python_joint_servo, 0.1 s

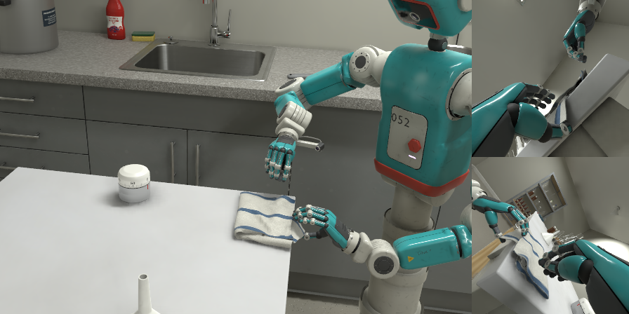R joints 25 57 -38 129 -152 33 -154, 356 -88 964, 48 29 -83, 63 55 55, 0, tips 10 36 81, 17 32 81, 3 29 80, -8 32 80, -18 33 72. L joints 27 27 -53 76 22 43 15, 386 7 917, 65 -72 -23, -15 17 -97, 38, tips 10 -6 82, 14 -54 83, 3 -54 83, -9 -54 80, -18 -54 72. Torso joints 380. Camera 996 592 1452, -55 -71 -43, -80 60 4
right.servo_j([0.435, 1.002, -0.656, 2.254, -2.645, 0.572, -2.684])
right.gripper.move(0.000)
right.move_thumb(0.010, 0.036, 0.081)
right.move_index(0.017, 0.032, 0.081)
right.move_middle(0.003, 0.029, 0.080)
right.move_ring(-0.008, 0.032, 0.080)
right.move_little(-0.018, 0.033, 0.072)
left.servo_j([0.468, 0.471, -0.927, 1.324, 0.383, 0.747, 0.257])
left.gripper.move(0.038)
left.move_thumb(0.010, -0.006, 0.082)
left.move_index(0.014, -0.054, 0.083)
left.move_middle(0.003, -0.054, 0.083)
left.move_ring(-0.009, -0.054, 0.080)
left.move_little(-0.018, -0.054, 0.072)
torso.move(0.380)

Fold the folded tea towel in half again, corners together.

right.move_thumb(0.008, 0.033, 0.082)
right.move_index(0.016, 0.032, 0.081)
right.move_middle(0.002, 0.031, 0.081)
left.servo_j([0.457, 0.490, -0.919, 1.358, 0.388, 0.736, 0.254])
left.gripper.move(0.030)
left.move_thumb(0.010, -0.010, 0.082)
left.move_index(0.014, -0.049, 0.083)
left.move_middle(0.003, -0.049, 0.083)
left.move_ring(-0.009, -0.049, 0.080)
left.move_little(-0.018, -0.050, 0.072)
